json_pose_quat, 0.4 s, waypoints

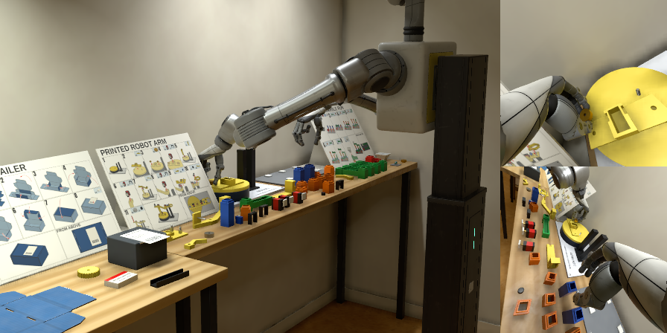R 527 -156 192, 0 0 -100, 67 75 0, 43, tips 14 21 134, 26 80 135, 7 80 135, -11 43 71. L 702 242 87, -1 2 -100, -99 -11 1, 23, tips 15 -31 133, 26 -71 135, 7 -70 134, -11 -45 63. Base. Camera -759 2057 604, 57 -80 -20, -82 -58 0
{"right": {"position": [0.527, -0.156, 0.192], "rotation": [0.001, -0.357, -0.934, 0.001], "gripper": 0.043, "thumb": [0.014, 0.021, 0.134], "index": [0.026, 0.080, 0.135], "middle": [0.007, 0.080, 0.135], "ring": [-0.011, 0.043, 0.071]}, "left": {"position": [0.702, 0.242, 0.087], "rotation": [0.004, -0.746, 0.666, 0.010], "gripper": 0.023, "thumb": [0.015, -0.031, 0.133], "index": [0.026, -0.071, 0.135], "middle": [0.007, -0.070, 0.134], "ring": [-0.011, -0.045, 0.063]}, "base": [0.000, 0.000, 0.000]}

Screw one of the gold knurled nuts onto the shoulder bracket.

{"right": {"middle": [0.007, 0.081, 0.135]}, "left": {"position": [0.702, 0.244, 0.089], "rotation": [0.000, -0.450, 0.893, 0.001], "thumb": [0.016, -0.031, 0.134], "index": [0.026, -0.070, 0.135], "middle": [0.007, -0.071, 0.135], "ring": [-0.011, -0.044, 0.072]}}
